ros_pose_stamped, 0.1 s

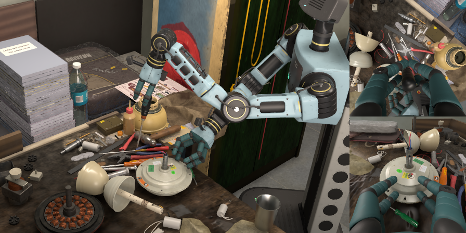R 493 276 79, 61 61 -50, 71 -70 0, 40, tips 19 -28 131, 19 28 131, -19 28 131, -19 -28 131. L 646 190 250, 28 0 -96, -13 -99 -4, 0, tips 19 8 131, 19 -5 131, -19 -19 131, -19 21 131. Camera 524 1727 1172, 0 -84 -54, -100 -5 7
right_pose: {position: {x: 0.4927, y: 0.2757, z: 0.0789}, orientation: {x: -0.800, y: -0.334, z: -0.461, w: 0.191}}
right_gripper: {position: 0.0397}
right_thumb: {thumb_x: 0.0186, thumb_y: -0.0283, thumb_z: 0.1312}
right_index: {index_x: 0.0186, index_y: 0.0276, index_z: 0.1313}
right_middle: {middle_x: -0.0186, middle_y: 0.0276, middle_z: 0.1313}
right_ring: {ring_x: -0.0186, ring_y: -0.0276, ring_z: 0.1313}
left_pose: {position: {x: 0.6463, y: 0.1903, z: 0.2503}, orientation: {x: -0.988, y: 0.068, z: -0.141, w: 0.010}}
left_gripper: {position: 0.0000}
left_thumb: {thumb_x: 0.0186, thumb_y: 0.0076, thumb_z: 0.1305}
left_index: {index_x: 0.0186, index_y: -0.0055, index_z: 0.1306}
left_middle: {middle_x: -0.0186, middle_y: -0.0192, middle_z: 0.1310}
left_ring: {ring_x: -0.0186, ring_y: 0.0209, ring_z: 0.1310}

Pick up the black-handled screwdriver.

right_pose: {position: {x: 0.4930, y: 0.2754, z: 0.0706}, orientation: {x: -0.800, y: -0.334, z: -0.461, w: 0.190}}
right_gripper: {position: 0.0400}
right_thumb: {thumb_x: 0.0186, thumb_y: -0.0284, thumb_z: 0.1313}
right_index: {index_x: 0.0186, index_y: 0.0286, index_z: 0.1314}
right_middle: {middle_x: -0.0186, middle_y: 0.0286, middle_z: 0.1314}
right_ring: {ring_x: -0.0186, ring_y: -0.0286, ring_z: 0.1314}
left_pose: {position: {x: 0.6313, y: 0.1876, z: 0.2574}, orientation: {x: -0.979, y: 0.184, z: -0.090, w: -0.007}}
left_thumb: {thumb_x: 0.0186, thumb_y: 0.0061, thumb_z: 0.1296}
left_index: {index_x: 0.0186, index_y: -0.0020, index_z: 0.1289}
left_middle: {middle_x: -0.0186, middle_y: -0.0152, middle_z: 0.1300}
left_ring: {ring_x: -0.0186, ring_y: 0.0164, ring_z: 0.1302}
